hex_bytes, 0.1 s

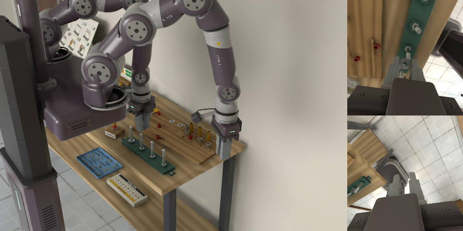R 151 770 1060, -1 100 0, 29 0 -96, 20. L -116 882 1386, 0 100 1, -69 1 -72, 25. Base. Camera 1749, 0 52 86, 100 0 0

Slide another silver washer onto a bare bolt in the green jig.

800800800800800800CA0800800800800800800CBB800800800
